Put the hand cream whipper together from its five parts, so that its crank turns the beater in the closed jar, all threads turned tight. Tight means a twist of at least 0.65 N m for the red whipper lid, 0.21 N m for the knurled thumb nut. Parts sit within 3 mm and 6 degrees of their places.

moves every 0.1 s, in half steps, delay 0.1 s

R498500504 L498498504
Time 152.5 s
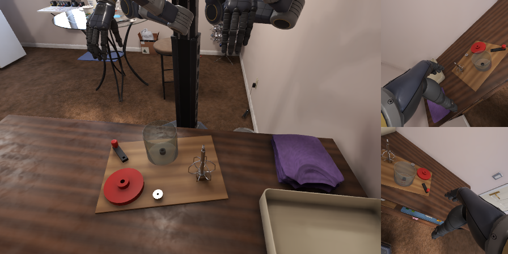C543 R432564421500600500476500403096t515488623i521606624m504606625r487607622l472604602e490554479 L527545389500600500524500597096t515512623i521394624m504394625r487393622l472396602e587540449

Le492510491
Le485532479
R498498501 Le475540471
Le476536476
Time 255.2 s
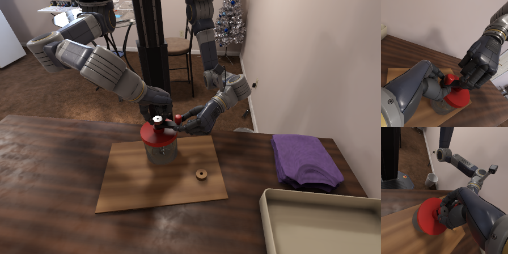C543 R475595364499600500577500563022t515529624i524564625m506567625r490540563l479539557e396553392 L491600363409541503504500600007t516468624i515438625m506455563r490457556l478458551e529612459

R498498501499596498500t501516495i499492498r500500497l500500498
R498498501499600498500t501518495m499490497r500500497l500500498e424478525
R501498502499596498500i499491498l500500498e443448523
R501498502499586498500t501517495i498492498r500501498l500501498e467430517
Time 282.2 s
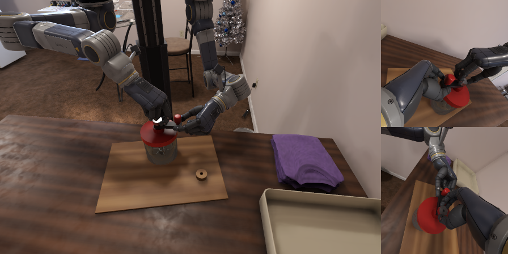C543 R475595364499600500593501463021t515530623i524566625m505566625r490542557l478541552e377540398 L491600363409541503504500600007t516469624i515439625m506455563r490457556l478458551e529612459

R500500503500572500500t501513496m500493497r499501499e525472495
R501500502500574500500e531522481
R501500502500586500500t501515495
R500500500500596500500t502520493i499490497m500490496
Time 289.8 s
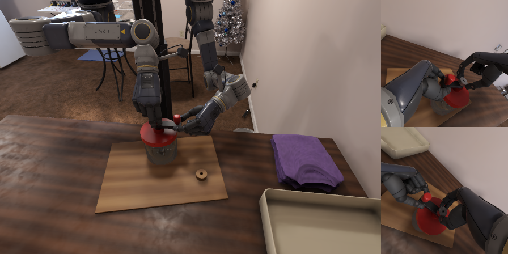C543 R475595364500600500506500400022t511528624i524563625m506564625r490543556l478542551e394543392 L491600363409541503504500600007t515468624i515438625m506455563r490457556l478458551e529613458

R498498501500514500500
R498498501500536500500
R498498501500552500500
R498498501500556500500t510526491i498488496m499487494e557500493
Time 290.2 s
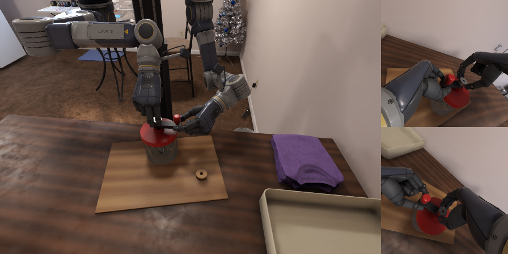C543 R475595364500600500488500401022t512527624i524563625m506564625r490543556l478542551e401543391 L491600363409541503504500600007t515468624i515438625m506455563r490457556l478458551e529613458

R498498501501540502500
R498498501501518502500t511527490
R496500501500506500500
hold
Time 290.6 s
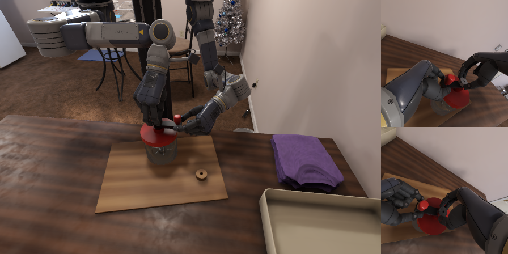C543 R476595364500600500466500406021t512527624i524562625m506564625r490543556l478542551e406543391 L491600363409541503504500600007t515468624i515438625m506455563r490457556l478458551e529612458

Rt511526491i497490496
hold
R498500501500522500500e521490500
R498500501500554500500t512527491e551466504
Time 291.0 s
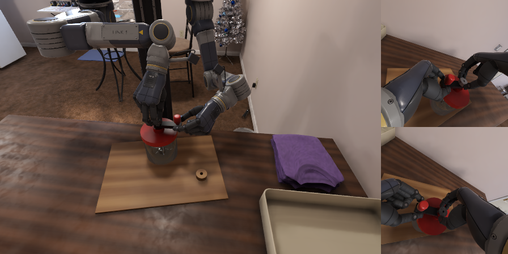C543 R475595364500600500465500406021t512527624i524562625m506564625r490543556l478542551e406543391 L491600363409541503504500600007t515468624i515438625m506455563r490457556l478458551e529612458

R497498500500552500500t512528489i498489496m499487494e551460507
R497498500500526500500t513529489m499486494
R496498501t514530489
Rt514531488 Li509542475
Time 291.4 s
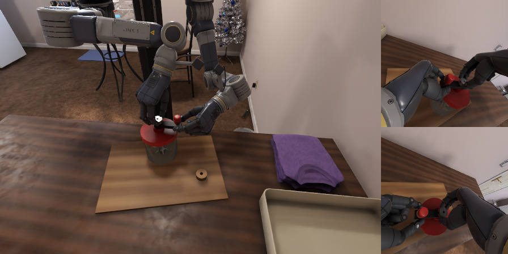C543 R476595364500600499440499420021t511527624i524561624m505564625r490543556l478542551e414537391 L491600363409540504504500600006t515467623i515437625m506455563r490457556l478458551e529613458

Rt514531488
Rt505527490i498492497 Lt504466484i508540477
Rt501513497i499496499m500493498 Lt502483494i504521492
Rt492493502i501502501m500502501 Lt500499500i499500500
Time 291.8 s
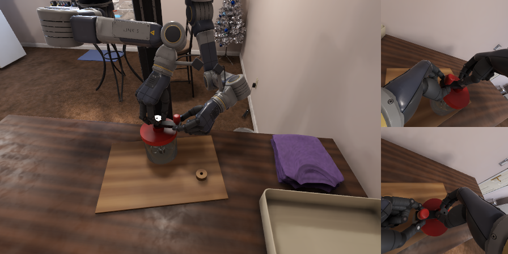C543 R475595364500600499439499421001t527542620i522556622m505560624r490543556l478542551e414537391 L490600363409541504504500600007t514468624i516438625m506455563r490457556l478458551e529613458

Rt491483505i501506502m500507502 Lt500501500i498498500
Rt492483504i501507501m500508501 Lt500502500i498497500
Rt496486502i500506500m500506500 Lt500502499i500496499
Rt497487501i500510501m500509500r500498502l500499502 Lt500508500i500492500m500501503r500502502l500501502
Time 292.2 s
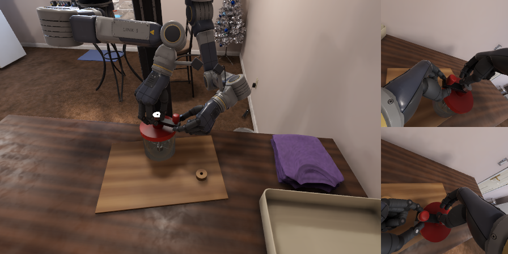C543 R475594364500600499438499421019t521530624i523561624m505566625r490543556l478542551e414537391 L491600363409541503504500600012t515471624i515435626m506455563r490457556l478458551e529613458

Rt497490500i500512501m501510500r500497504 Lt500513500i500488500m500501506r500501503l501502503
Rt497493500i501510501r500497504l501498506 Li499491500r500502506l501502505
Ri501506500r500499506l501499503 Li500496500m500500506r500500504l500501503
Rt498499500i500503500l501498504 Li500499500m500500506r500500504l500500502
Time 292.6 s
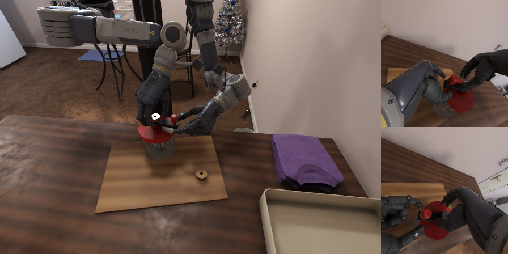C543 R475595364500600499439500421044t517517624i523574625m506576625r490540560l478541554e414537391 L491600363409541503504500600027t515482624i515424625m506456568r490458560l479460554e529613458

Rl501499503 Lr500500502l500500502
Rr500500502 Lr500500502
Rr500500502l500500502 Lr500500502l501500502
Ll501500502
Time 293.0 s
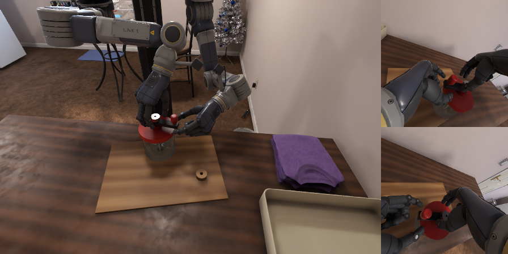C543 R475595364500600500439500421047t515516624i523577625m506577625r490540565l479539559e414537391 L491600363409541503504500600030t515484624i515423625m506456574r490458564l478461558e529613459

Lr500501501
Lr500501501
Lm500500501
hold
R498494501
R498488501e503484503
R497474503e501464507 L504496502
R497460503e498460510 L510494502
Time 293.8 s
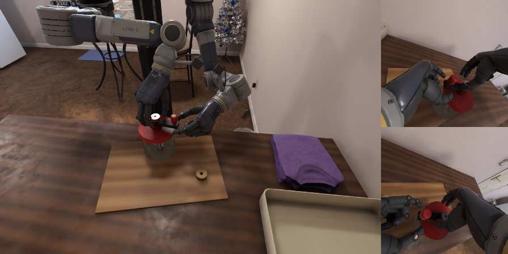C543 R475593364500600500439500421047t515516624i523577625m506577625r490540566l478539559e414533392 L491600363409541503504500600030t515484624i515423625m506456575r490459566l479461559e529612458

R484456506496494493500 L523488502
R465460509488488484500 L535482501
R451466510485486476500 L552474500
R447474509485484473500 L568466500
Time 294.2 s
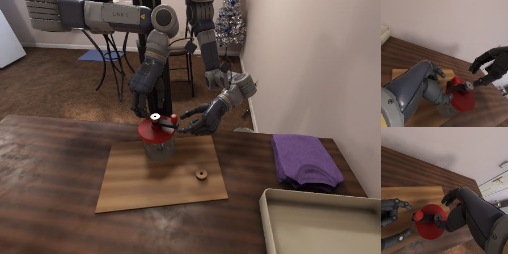C543 R472585364506600496443500418047t515516624i523577625m506577625r490540566l478539559e406528394 L496598363409540503504500600030t515484624i515423625m506456575r490459566l479461559e531611457

R448480510485482473500e391522520 L581462499
R451480510486482475500e392550522 L588460498
R451480510486484475500e391562530 L572466498
R450480509488484474500e393560544 L548476501
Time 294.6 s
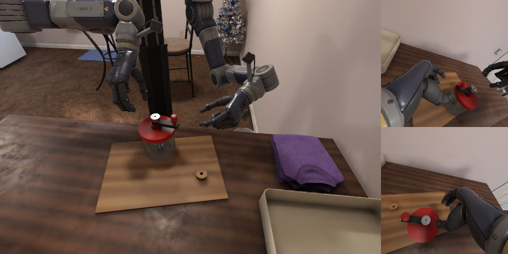C543 R460579366530594486455501411047t515516624i523577625m506577625r490540566l478539559e376536400 L516589362409541503503500600030t515484624i515423625m506456575r490459566l479461559e540603452

R450480509488484474500e401556556 L525486502
R451482510488484474500e408550568
R461484507492488478500
R475488505495492485500
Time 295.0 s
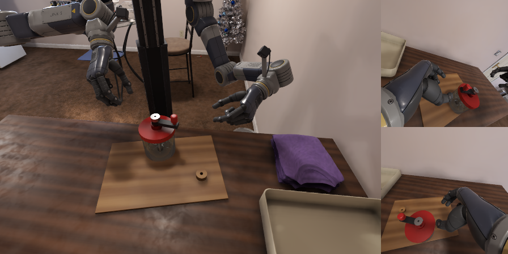C543 R451575367548586482466500406047t515516624i523577625m506577625r490540566l478539559e359544411 L521587362409541503504500600030t515484624i515423625m506456575r490459566l479461559e542602451

R488494505496494493500
R497498503
hold
hold
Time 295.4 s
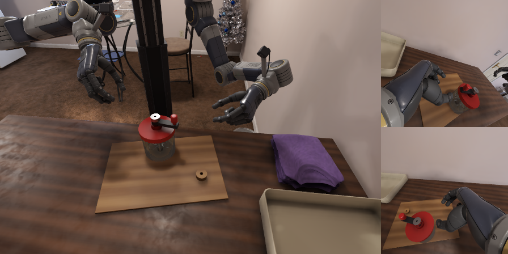C543 R447573368555582482470500405047t515516624i523577625m506577625r490540566l478539559e352549417 L520587362409541503504500600030t515484624i515423625m506456575r490459566l479461559e542602451

L500498503
hold
hold
hold
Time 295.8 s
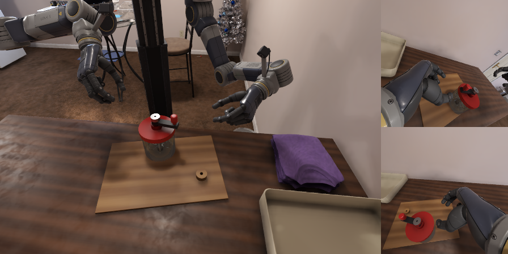C543 R448574368555582482470500405047t515516624i523577625m506577625r490540566l478539559e352549417 L520587362409541503504500600030t515484624i515423625m506456575r490459566l479461559e542602451

hold
hold
hold
hold
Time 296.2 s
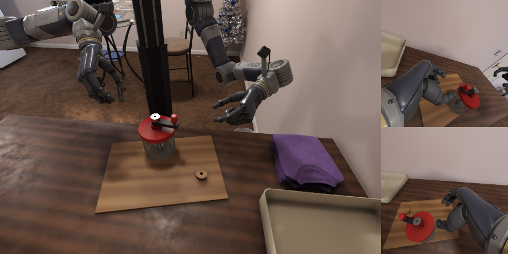C543 R448574368555582482470500405047t515516624i523577625m506577625r490540566l478539559e352549417 L520587362409541503504500600030t515484624i515423625m506456575r490459566l479461559e542602451

done
